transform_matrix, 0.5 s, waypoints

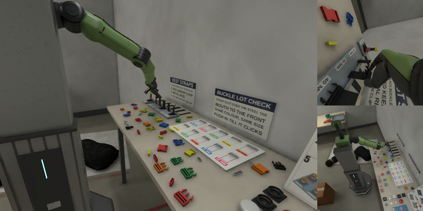R 338 -711 102, 4 -68 -73, 100 6 1, 19, tips 15 22 124, 15 68 125, 7 45 63, -10 43 56. Base. Camera -793 -193 439, 86 -40 -32, -41 -91 1
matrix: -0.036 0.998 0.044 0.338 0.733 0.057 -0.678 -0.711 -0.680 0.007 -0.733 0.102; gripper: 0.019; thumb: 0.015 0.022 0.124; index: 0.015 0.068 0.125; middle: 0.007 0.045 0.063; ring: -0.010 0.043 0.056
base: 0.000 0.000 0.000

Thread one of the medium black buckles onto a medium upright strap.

matrix: -0.024 0.998 0.055 0.338 0.718 0.055 -0.693 -0.711 -0.695 0.023 -0.718 0.053; gripper: 0.004; thumb: 0.016 0.030 0.123; index: 0.016 0.061 0.123
